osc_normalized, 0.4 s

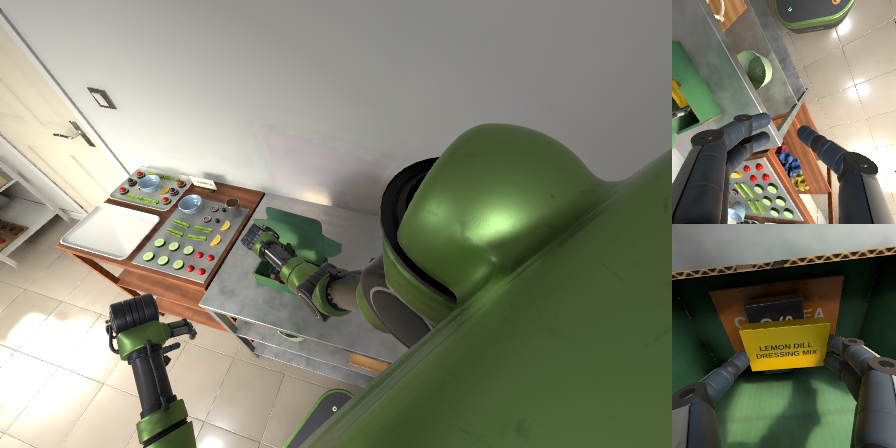R 541 -341 912, 8 -19 -98, 93 36 1, 79, tips 0 -45 145, 12 51 146, -12 51 147. L 548 55 1034, 2 -31 -95, 15 94 -31, 29, tips 0 23 145, 12 -23 146, -12 -22 146. Base. Head -50 52. Camera 83 -58 1835, 39 -47 -79, -77 -64 0

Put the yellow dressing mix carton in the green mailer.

[0.000, 0.000, -0.002, -0.004, 0.011, -0.001, -0.52, 0.000, -0.087, 0.001, 0.000, 0.063, -0.006, 0.000, 0.070, -0.005, 0.000, 0.000, 0.000, 0.000, 0.000, 0.000, 0.57, 0.000, 0.041, 0.021, 0.000, -0.032, 0.012, 0.000, -0.032, 0.012, 0.000, 0.000, 0.000, 0.000, 0.000]
